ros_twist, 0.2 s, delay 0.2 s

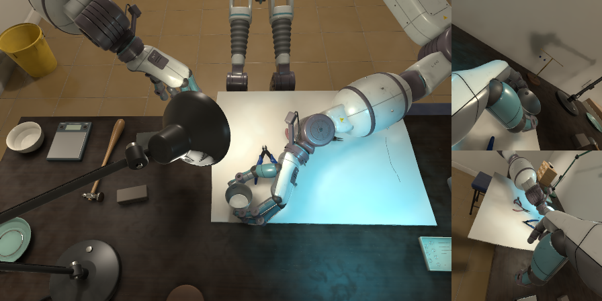R 600 -250 139, 0 3 -100, 36 93 3, 49, tips 21 10 153, 21 105 154, 8 54 93. L 843 -93 57, 19 -92 -36, -98 -20 0, 54, tips 22 -20 153, 30 -94 154, 6 -95 153. Camera 1100 -86 741, -50 -5 -87, -3 100 -5

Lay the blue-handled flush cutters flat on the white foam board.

right_twist: {linear: {x: 0.000, y: 0.000, z: 0.000}, angular: {x: 0.00, y: 0.00, z: 0.00}}
right_gripper: {position: 0.049}
right_thumb: {thumb_x: 0.000, thumb_y: 0.000, thumb_z: 0.000}
right_index: {index_x: 0.000, index_y: 0.000, index_z: 0.000}
right_middle: {middle_x: 0.000, middle_y: 0.000, middle_z: 0.000}
left_twist: {linear: {x: 0.001, y: 0.000, z: -0.019}, angular: {x: 0.00, y: 0.00, z: 0.00}}
left_gripper: {position: 0.039}
left_thumb: {thumb_x: 0.000, thumb_y: 0.000, thumb_z: 0.000}
left_index: {index_x: 0.000, index_y: 0.000, index_z: 0.000}
left_middle: {middle_x: 0.000, middle_y: 0.000, middle_z: 0.000}
